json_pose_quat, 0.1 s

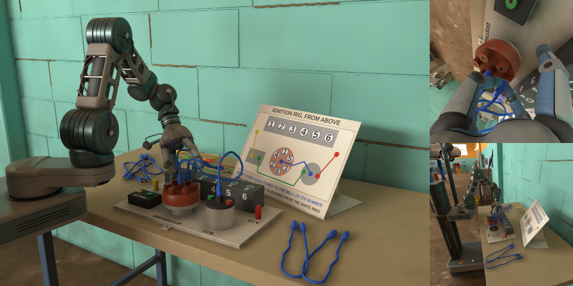R 417 -219 104, -18 -56 -81, 97 -26 -4, 9, tips 0 -11 154, 98 0 155, 0 17 157, -95 0 156. Base. Camera -398 -1075 529, 71 65 -27, 67 -74 -2
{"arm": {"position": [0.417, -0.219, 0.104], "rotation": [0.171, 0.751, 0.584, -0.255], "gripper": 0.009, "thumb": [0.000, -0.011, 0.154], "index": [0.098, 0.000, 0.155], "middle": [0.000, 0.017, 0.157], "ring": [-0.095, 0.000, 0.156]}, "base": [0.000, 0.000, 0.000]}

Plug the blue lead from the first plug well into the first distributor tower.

{"arm": {"position": [0.414, -0.218, 0.104], "rotation": [0.163, 0.751, 0.587, -0.255], "gripper": 0.000, "thumb": [0.000, 0.004, 0.145], "index": [0.101, 0.000, 0.154], "middle": [0.000, -0.012, 0.138], "ring": [-0.101, 0.000, 0.154]}}
